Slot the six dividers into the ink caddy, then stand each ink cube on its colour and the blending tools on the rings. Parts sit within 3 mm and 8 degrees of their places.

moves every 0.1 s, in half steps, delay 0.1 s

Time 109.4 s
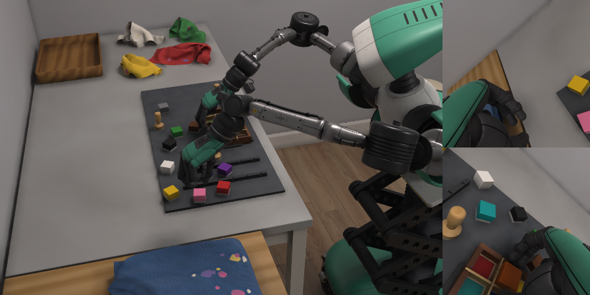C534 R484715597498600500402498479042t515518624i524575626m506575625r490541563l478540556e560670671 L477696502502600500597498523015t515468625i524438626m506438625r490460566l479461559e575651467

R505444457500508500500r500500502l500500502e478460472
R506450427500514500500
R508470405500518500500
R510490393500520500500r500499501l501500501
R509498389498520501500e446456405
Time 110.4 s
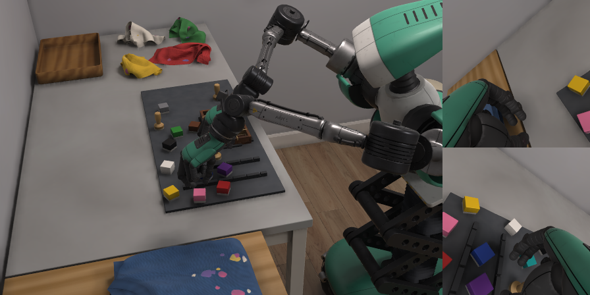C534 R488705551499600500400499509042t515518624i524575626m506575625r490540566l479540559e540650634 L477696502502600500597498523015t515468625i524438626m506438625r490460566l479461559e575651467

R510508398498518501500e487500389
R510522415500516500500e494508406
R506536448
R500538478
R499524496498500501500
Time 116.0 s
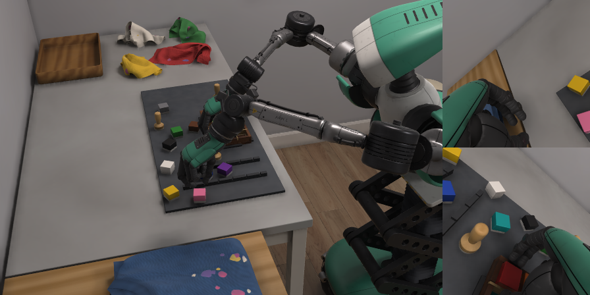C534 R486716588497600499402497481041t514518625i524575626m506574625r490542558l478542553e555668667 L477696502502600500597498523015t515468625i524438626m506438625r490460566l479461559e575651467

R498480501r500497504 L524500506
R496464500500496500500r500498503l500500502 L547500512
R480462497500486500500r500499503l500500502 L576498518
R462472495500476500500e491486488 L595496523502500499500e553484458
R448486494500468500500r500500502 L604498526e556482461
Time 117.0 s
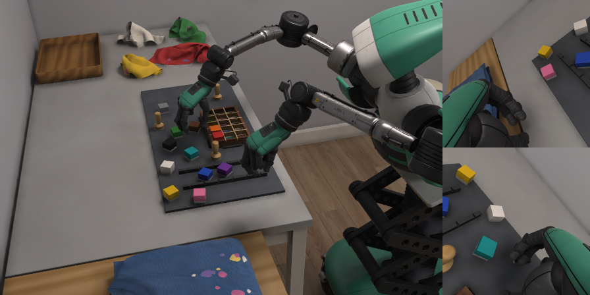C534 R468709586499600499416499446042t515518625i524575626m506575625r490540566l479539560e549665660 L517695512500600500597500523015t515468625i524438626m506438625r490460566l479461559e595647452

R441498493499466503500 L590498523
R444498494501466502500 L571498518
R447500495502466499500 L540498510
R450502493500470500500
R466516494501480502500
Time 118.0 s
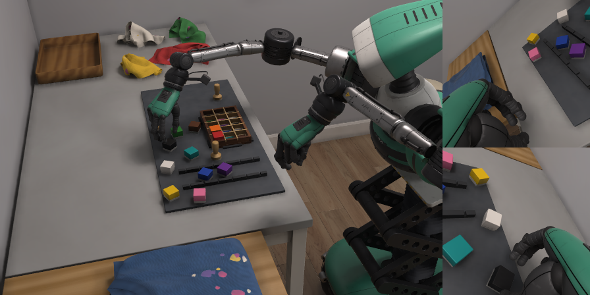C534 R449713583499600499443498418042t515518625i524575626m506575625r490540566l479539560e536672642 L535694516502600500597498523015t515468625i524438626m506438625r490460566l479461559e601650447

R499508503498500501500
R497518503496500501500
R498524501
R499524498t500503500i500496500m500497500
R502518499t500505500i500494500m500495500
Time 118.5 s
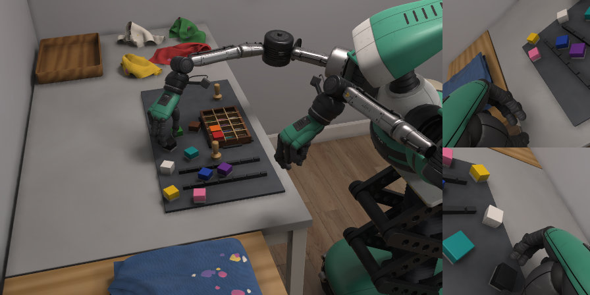C534 R449717584498600497443497418042t515518625i524575626m506575625r490540566l479539560e536673643 L535694516502600500597498523015t515468625i524438626m506438625r490460566l479461559e601650447

R500512500t500505500i500494500m500495500
R500504500t500505500i500494500m500495500
Rt500505500i500494500m500495500
Rt500501500i500496500m500495500
Rt500503499m500499499
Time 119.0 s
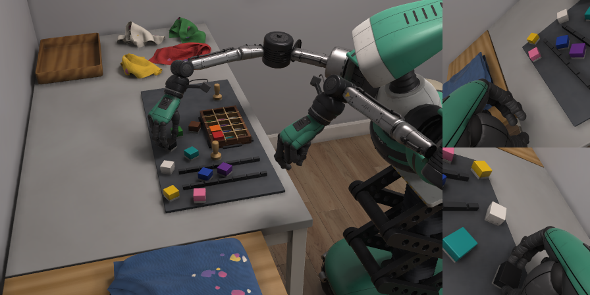C534 R449719584498600497443497418029t515523625i524568626m506568626r490540566l479539560e536675643 L535694516502600500597498523015t515468625i524438626m506438625r490460566l479461559e601650447

R500496500t501509498i499496499m500498499r500500498l500500498
R503476501t501515497i499494498m500496498r500500497e502484499
R508454505500498500500m500495498r500500497l501500497
R527436515500488500500t501514497i499492498m500493498r500500497
R549436526500478500500r500500497l501501497
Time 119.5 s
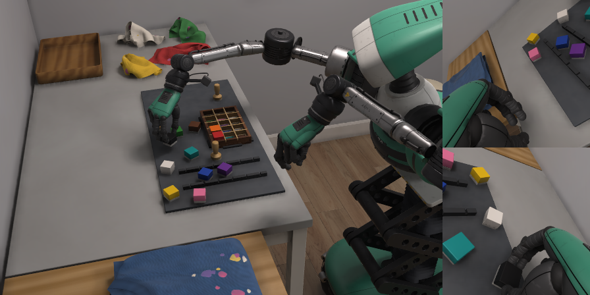C534 R450713584498600497444497417027t515525624i524567626m507568625r490540563l479539557e536672643 L535694516502600500597498523015t515468625i524438626m506438625r490460566l479461559e601649447

R568456536500470500500r500500497
R580482542502464499500m499494498r500500497l500500498e536500561
R586496544502460499500r500500497l500500498e541506561
R586500544501460497500e541510555
R586500544499460498500r500501498l500501498
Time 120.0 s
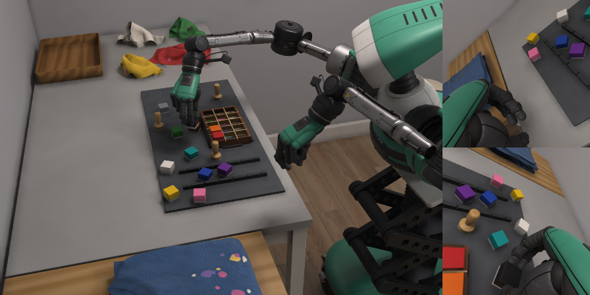C534 R469705594497600498471497404027t515525624i524567626m506567625r490540559l479540554e545671657 L535694516502600500597498523015t515468625i524438626m506438625r490460566l479461559e601650447

R588500545499460498500
R588504545501460497500
R586502544501460497500r499501499l500501499
R582504541502462499500
R577512539501466497500
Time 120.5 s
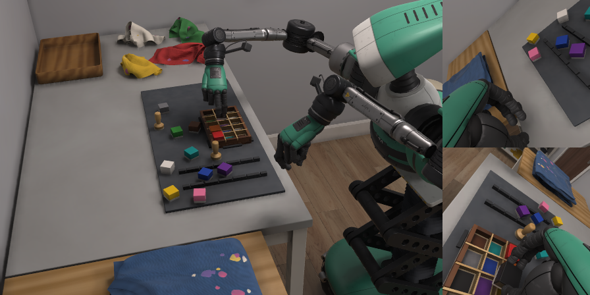C534 R491705606498600498506498400027t515525624i524567626m506567625r490541557l478541552e556675670 L535694516502600500597498523015t515468625i524438626m506438625r490460566l479461559e601649447

R553526527501476497500r500502499
R527536513501486497500
R510528503 L500500500
hold
hold
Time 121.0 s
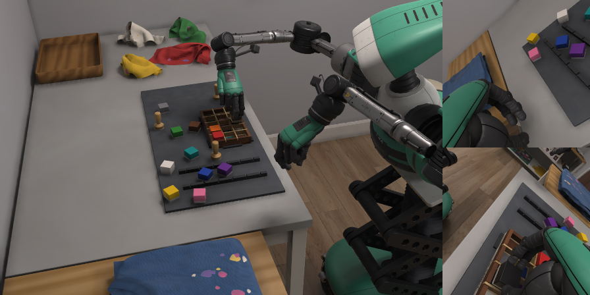C534 R501712610498600499521499402027t515525624i524567626m506567625r490543556l478541551e563678675 L535694516502600500597498523015t515468625i524438626m506438625r490460566l479461559e601649447

hold
hold
R498500501499502498500
R497500499497504497500
R497504499497502497500
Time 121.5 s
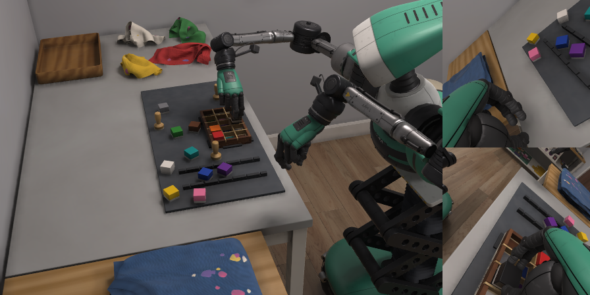C534 R501711610500600498520498402027t515525624i524567626m506567625r490543556l478541551e563678675 L535694516502600500597498523015t515468625i524438626m506438625r490460566l479461559e601649447

R500510500
R502516499
R502520499t501511498i499494499m500495499
R500516500t500504499i500498499m500498499
R500510500t500499500i500501500m500501500
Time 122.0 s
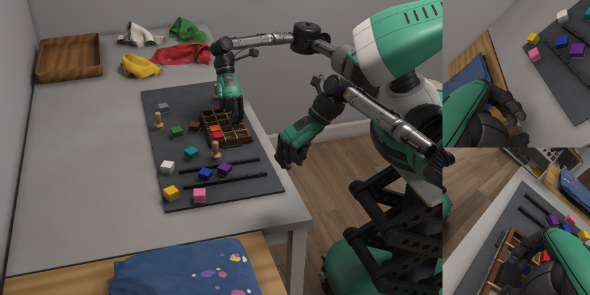C534 R501715610501600497520497402028t515524625i524567626m506567625r490543556l478541551e563679675 L535694516502600500597498523015t515468625i524438626m506438625r490460566l479461559e601649447

Rt500499500i500501500m500501500
Rt500498500i500502500m500502500
Rt500498500i500503500m500503500
Rt500495500i500507500m500506500r500499501l500499501
Ri500507500r500499502l500499504
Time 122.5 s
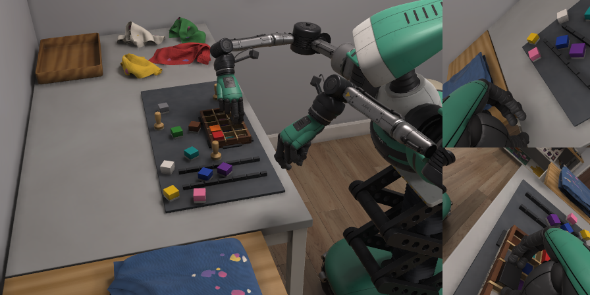C534 R500716610500600497520497402034t515521625i524570626m506571625r490543556l478541551e563680675 L535694516502600500597498523015t515468625i524438626m506438625r490460566l479461559e601649447

Rt500497500i500504500r500498506l500499503
R500498500r500499504l501499506
R496482501500502500500m500501500r500499507e497488499
R489460500500504500500r500499505l501499504
R463458499500516500500t500501500r500499503
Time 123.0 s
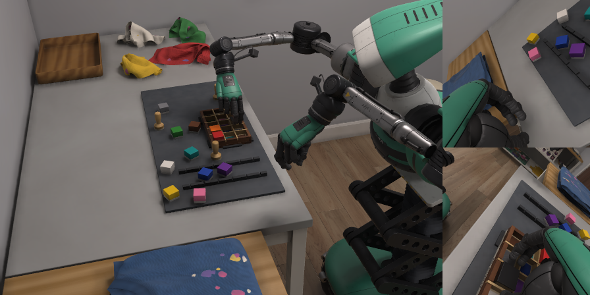C534 R500714610500600497519497402043t515518625i524576626m506575626r490541564l479539558e563679675 L535694516502600500597498523015t515468625i524438626m506438625r490460566l479461559e601649447

R432474496500528500500r500500501
R412490495501536502500
R405498494501538502500
R405500494501538502500e460488464
R411500496501538502500e462488463
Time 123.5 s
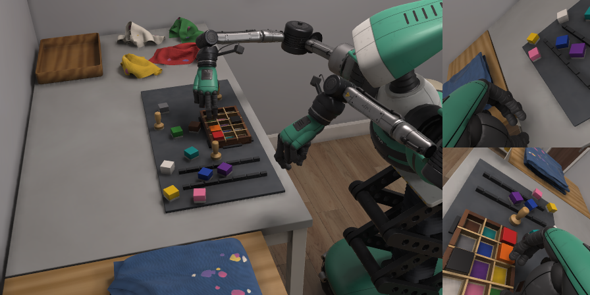C534 R480709609500600497492497400042t515518625i524575626m506576626r490540566l479539559e555676668 L535694516502600500597498523015t515468625i524438626m506438625r490460566l479461559e601650447

R432512496501530504500e475492473
R458526497501518504500e485500484
R483524500501508502500
R496512500
hold
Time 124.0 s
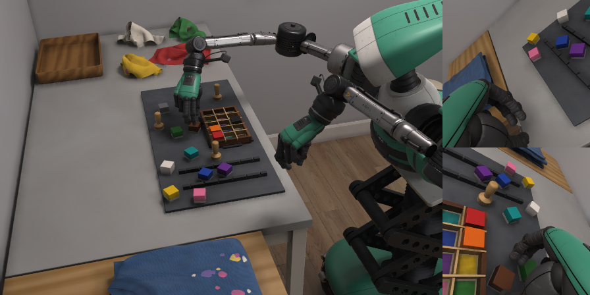C534 R468713608499600497473497404042t515519625i524575626m506576626r490540566l479539559e548675662 L535694516502600500597498523015t515468625i524438626m506438625r490460566l479461559e601649447

hold
hold
hold
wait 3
R500508500
R500516500
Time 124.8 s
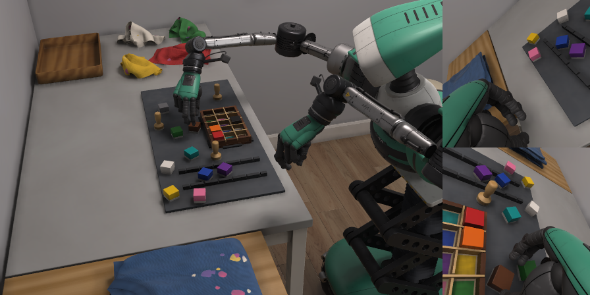C534 R467713608499600497473497404042t515519625i524575626m506576626r490540566l479539559e548675662 L535694516502600500597498523015t515468625i524438626m506438625r490460566l479461559e601649447

R500522500
R500520500t500503500i500495500m500497500
R500516500t500506500i500493500m500495500
R500512500i500493500m500495500
R502506499500498500500t500505500i500493500m500495500
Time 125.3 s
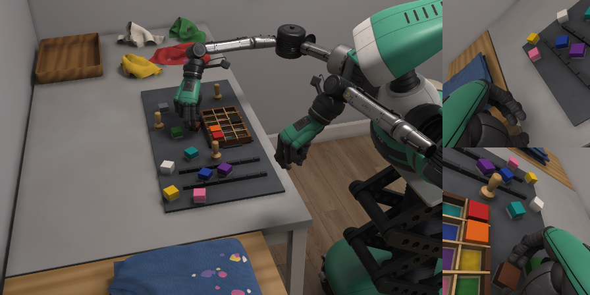C534 R467718608499600497473497404036t515521625i524571626m506573626r490540566l479539559e548676662 L535694516502600500597498523015t515468625i524438626m506438625r490460566l479461559e601649447

Rt500505500i500493500m500495500
Rt500500499i500498499m500494500
Rt501503499i499495499m500499499
R500496500t501509498i499494498m500498498r500500499l500500499
R501478502t501515497i499492498m500497498r500500497l500500497
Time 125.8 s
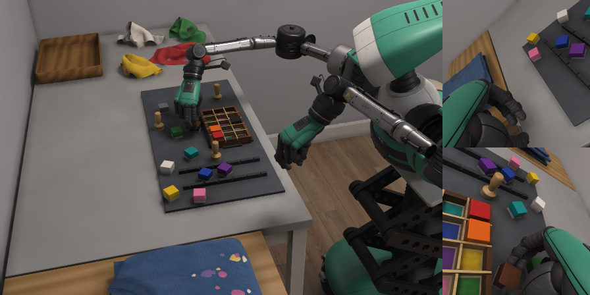C534 R467719608499600497474497403029t515523624i524566626m506567625r490540566l479539559e548677662 L535694516502600500597498523015t515468625i524438626m506438625r490460566l479461559e601649447

R504454500t502516497i499492498m500495499l501500497
R522436491500492500500m500495499r500500497
R547434482500484500500r500500497l501501497
R572452470500474500500i499491498
R591478463500468500500r500500497l500500498e525492525
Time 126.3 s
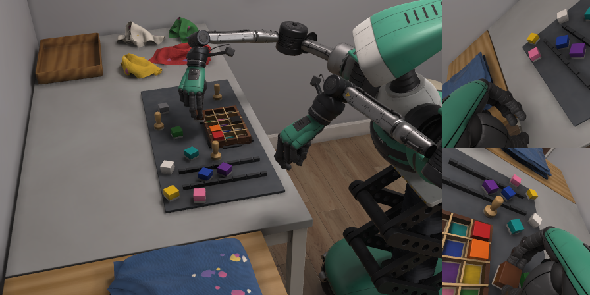C534 R474706606498600497482497402027t515525625i524566626m507568625r490540561l479539555e549674663 L535694516502600500597498523015t515468625i524438626m506438625r490460566l479461559e601649447

R597494458500464500500r500501497l500500498
R599498457500462500500
R596504459499464498500
R586512462501468497500r499501498l500501499
R558526473501478497500
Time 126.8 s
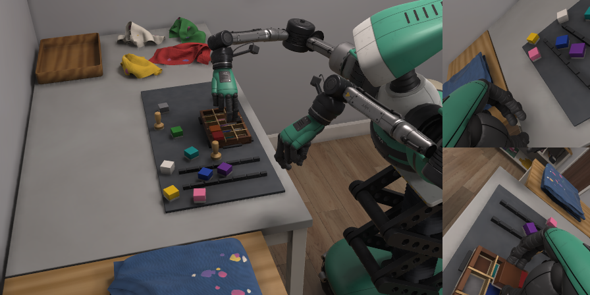C534 R499705595498600498514498401027t515525625i525566626m507568625r490541558l479540553e556674669 L535694516502600500597498523015t515468625i524438626m506438625r490460566l479461559e601649447

R529534487499490498500
R509526496r500501499l500501499
hold
hold
hold
R501504497498506501500
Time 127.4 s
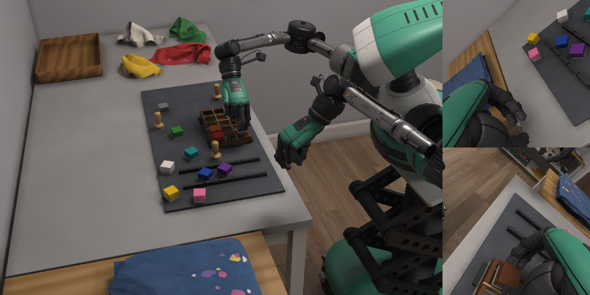C534 R505710593499600498521498402027t515525625i525566626m507568625r490542556l478541551e557676671 L535694516502600500597498523015t515468625i524438626m506438625r490460566l479461559e601649447

R501508497495510504500
R500512500497508503500
R500514500
R502516499
R502516499t502511498i499493498m499496499
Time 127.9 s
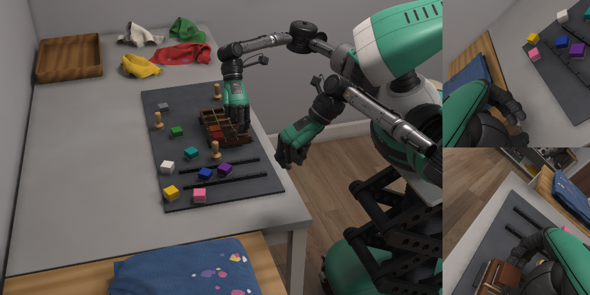C534 R505713592497600496516496401027t515525625i525566626m507568625r490542556l478541551e559677672 L535694516502600500597498523015t515468625i524438626m506438625r490460566l479461559e601649447

R500514500t501504499i499498499m500499499
R500510500t500499500i500501500m500501500
Rt500499500i500501500
Rt500498500i500502500m500502500
Rt500498500i500502500m500503500
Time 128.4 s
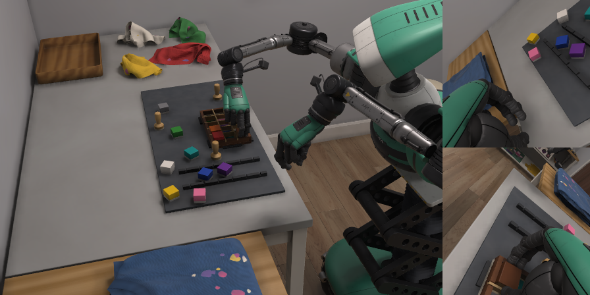C534 R505716592497600496516496401030t515523625i524567626m507569625r490542556l478541551e559678672 L535694516502600500597498523015t515468625i524438626m506438625r490460566l479461559e601649447

Rt500495500i500506500m500506500r500499501l500499501
Ri500508500r500497503l501498503
Rt500497500i499506499r500498506l501498505
Ri499502499l500500504
R500494500r500500503l500500503
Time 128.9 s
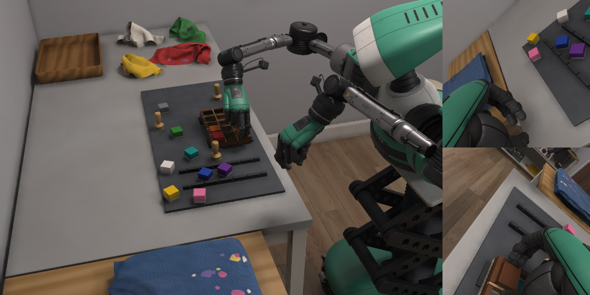C534 R505716592497600496516496401042t514518625i524576626m507575625r490540559l479539554e559678672 L535694516502600500597498523015t515468625i524438626m506438625r490460566l479461559e601649447

R499474498t501500500r500500502
R495452493500504500500r500500502l500500502e493482494
R481438473500514500500t500501500r500500502e480474482
R463440450500524500500r500500502l500500502e467472470
R450462431500534500500r500500502l501500501e455470455
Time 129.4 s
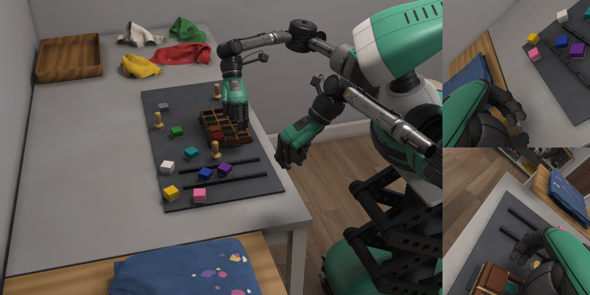C534 R503707590497600496512496401042t515518625i524575625m507575625r490540564l478540558e557675671 L535694516502600500597498523015t515468625i524438626m506438625r490460566l479461559e601649447

R442486422502538499500
R439496419500540500500l501499501
R440500416500540500500
R440500416500540500500
R438500417500540500500e463472431
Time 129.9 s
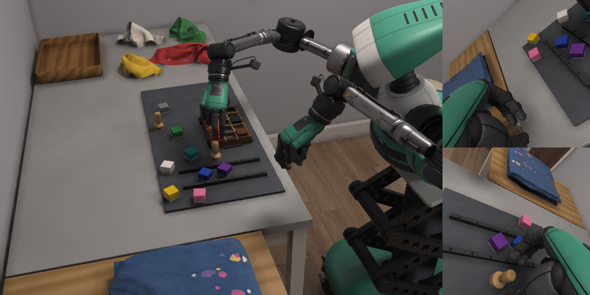C534 R488702570498600497478497402042t515518625i524575625m507575625r490540566l479539560e545669657 L535694516502600500597498523015t515468625i524438626m506438625r490460566l479461559e601650447

R438500417499540503500
R440500416499540503500
R440500416501540502500
R439500419500542500500
R438500417498542501500e483482395
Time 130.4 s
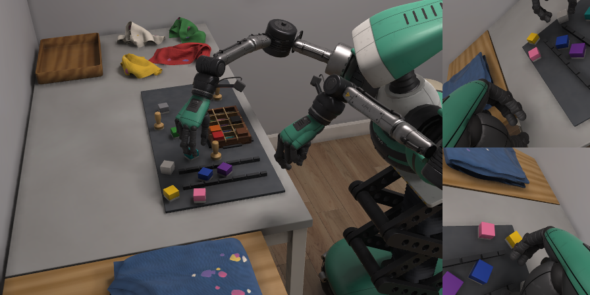C534 R472702548499600498445498416042t515518625i524575625m507575625r490540566l479539560e536662635 L535694516502600500597498523015t515468625i524438626m506438625r490460566l479461559e601650447

R440502418499540503500
R445516423501536502500
R454536436501530502500
R472548460501520502500
R487546483
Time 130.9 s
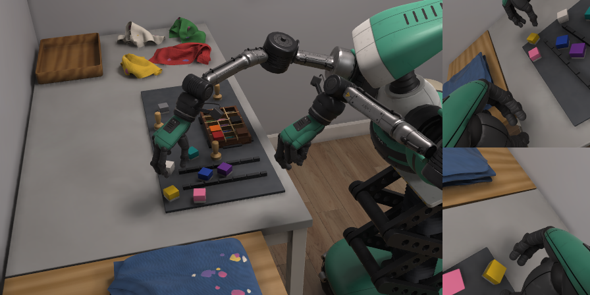C534 R457706527500600498421499439042t515518625i524575625m507575625r490540566l479539560e532662606 L535694516502600500597498523015t515468625i524438626m506438625r490460566l479461559e601650447

R497530497
hold
hold
hold
hold
R500510500
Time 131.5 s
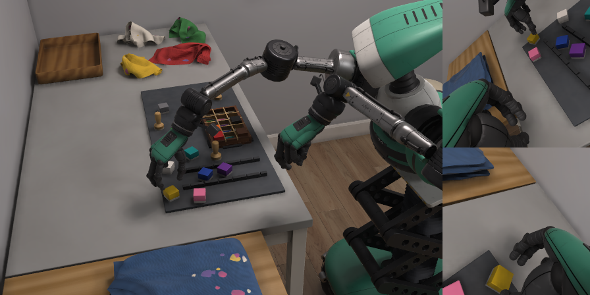C534 R455712525499600499419499442042t515518625i524575625m507575625r490540566l479539560e532665603 L535694516502600500597498523015t515468625i524438626m506438625r490460566l479461559e601650447

R500520500497498499500
R500526500
R500524500t500503500i500498500m500497500e498504501
R500518500t500506500i500496500m500495500
R500512500i500496500m500495500
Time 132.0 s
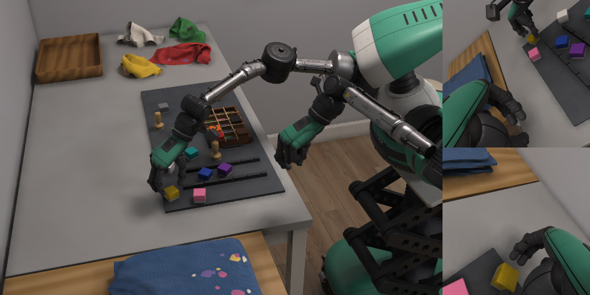C534 R455717525500600498419499441041t515519625i524575625m507575625r490540566l479539560e531667603 L535694516502600500597498523015t515468625i524438626m506438625r490460566l479461559e601650447

Rt500505500i500496500m500495500
Rt500505500i500496500m500495500
Rt500502500i500496500m500498500
Rt500500499i500495500m500500499
R501496502t500506499i500499500m500497499
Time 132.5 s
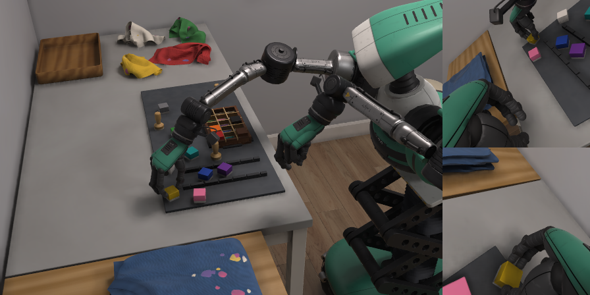C534 R455719525500600497419498441029t515525625i524569625m507569626r490540566l479539560e531668603 L535694516502600500597498523015t515468625i524438626m506438625r490460566l479461559e601650447

R501480502t501512497i500498499m500494498r500501498l500500498
R503458507500502500500t502516496i499496498m499493498r500500497l501500497
R511444528500504500500r500500497
R518442553500508500500t501513497i499494499m499492498r500500497l501500497
R525460576500510500500r500500497e512458586
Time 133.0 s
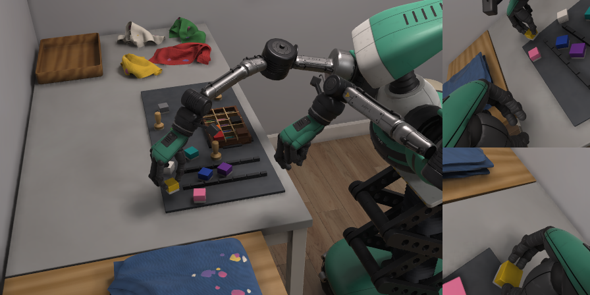C534 R456713526500600498419498442027t515526624i524569625m506569625r490540564l479539558e532664606 L535694516502600500597498523015t515468625i524438626m506438625r490460566l479461559e601650447

R531484591500512500500r500500497l500500497e518462596
R534498598500514500500
R534500598501514497500t500513497r500501497l500501498
R534500598501514497500
R534500598502514499500e536492587
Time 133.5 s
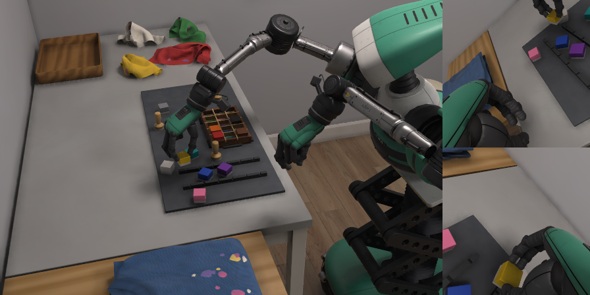C534 R464707550499600498412498452027t515526624i523569625m506568626r490540559l479539554e537656631 L535694516502600500597498523015t515468625i524438626m506438625r490460566l479461559e601650447

R534500598500514500500r499501498l500501499e542496587
R534500598499514498500e544502582
R534502598501514497500
R534500598501514497500m500493497r500501499l500501499e544528575
R534500598502514499500e547544576
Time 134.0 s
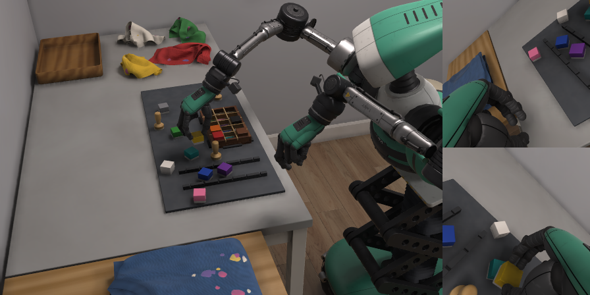C534 R473707576498600498407498464027t515526624i523569625m506568626r490541557l479541552e548656654 L535694516502600500597498523015t515468625i524438626m506438625r490460566l479461559e601650447

R532500599502514499500e550542569
R532500593501514497500e552542562
R528502584499512498500e548546552
R521508565502510499500
R514514542502506499500
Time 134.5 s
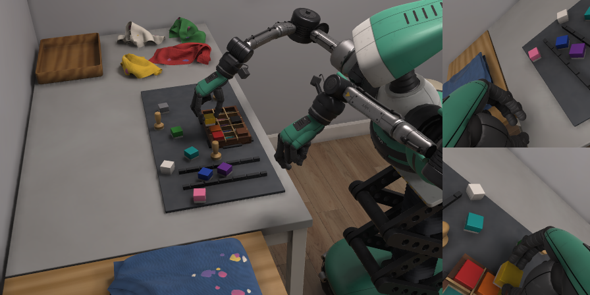C534 R480707599498600498403498475027t515526624i523569625m506568625r490542556l478542551e561668672 L535694516502600500597498523015t515468625i524438626m506438625r490460566l479461559e601649447

R507510519
hold
hold
hold
R499508498497496499500
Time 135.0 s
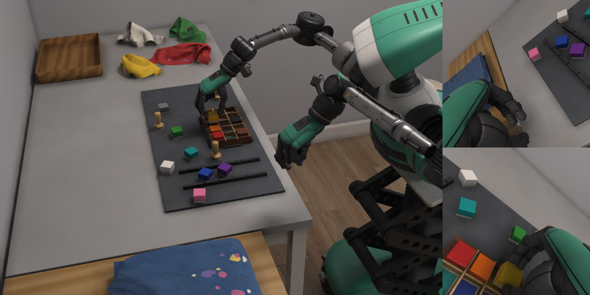C534 R483709606498600499402498478027t515526624i523569625m506568625r490542556l478542551e565671675 L535694516502600500597498523015t515468625i524438626m506438625r490460566l479461559e601649447

R499516498496494500500
R500522500496494500500
R500522500
R502522499t499513497r500501500
R502518499t499510498i500496499m500495498
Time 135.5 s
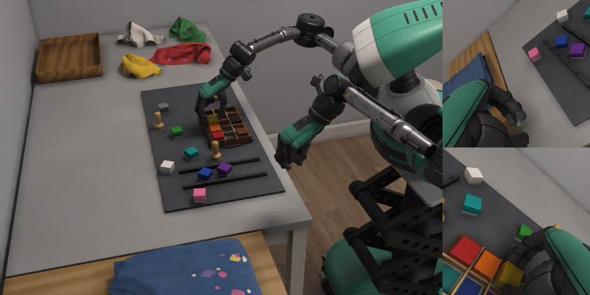C534 R483714606499600496403498475027t515526624i523569625m506568625r490542556l478542551e565673676 L535694516502600500597498523015t515468625i524438626m506438625r490460566l479461559e601649447

R500514500t500503500i500499500m500498500
R500510500t501500500i500501500m500501500r500499500
Rt501499500i500502500m500501500
R501502502t501499500i500502500m500502500
Rt501498500i500503500m500502500
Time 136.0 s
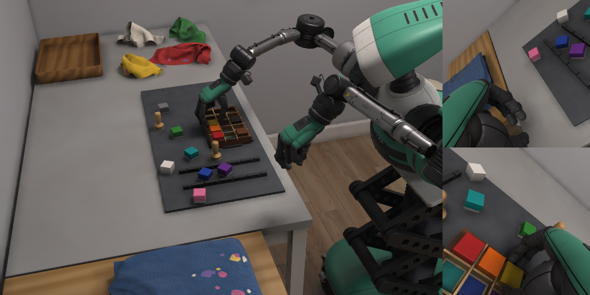C534 R483716606499600496403498475031t515524625i524570625m506570625r490542556l478542551e565674676 L535694516502600500597498523015t515468625i524438626m506438625r490460566l479461559e601649447

Rt500494500i500505500m500505500r500500501l500499501
Ri500504500m500506500r500498503l501498503
Rm500506500r500499506l501498505
R500496500m500504500r500499504
R497480499m500501500r500500503
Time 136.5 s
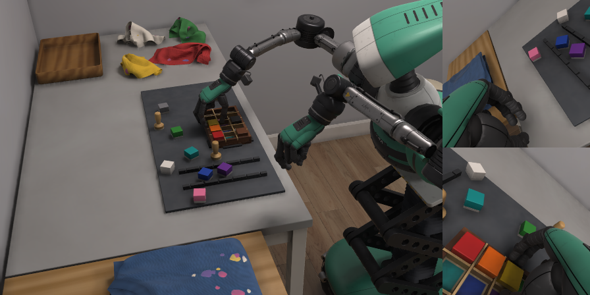C534 R483717606499600496403498475042t515518625i524575625m506576625r490540561l479539555e566674676 L535694516502600500597498523015t515468625i524438626m506438625r490460566l479461559e601649447

R490464497m500499500r500500502l500500502
R466462494503496501500m500498500r500500502
R440470489503492501500r500500502l500500502
R420484486503492501500r500500502l500500502e450466455
R411496485503490501500r500500502
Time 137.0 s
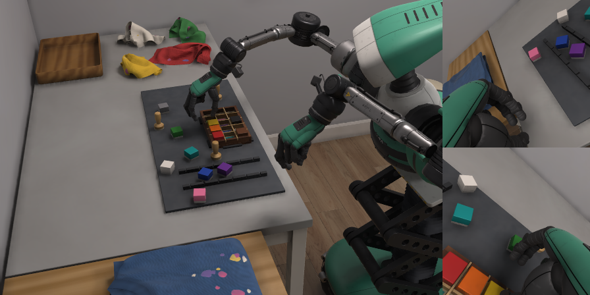C534 R476710605499600497404498472042t515518625i524575625m506576625r490540564l479539558e561670672 L535694516502600500597498523015t515468625i524438626m506438625r490460566l479461559e601649447

R411498485503490501500
R420502486501492502500
R445514491501494502500
R471526496
R489520500
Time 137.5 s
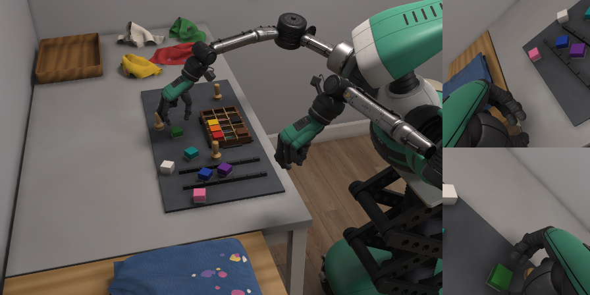C534 R454711601499600498407499464042t515518625i524575625m506575625r490540566l478539559e548666659 L535694516502600500597498523015t515468625i524438626m506438625r490460566l479461559e601650447

hold
hold
hold
R500508500
R500518500500502500500
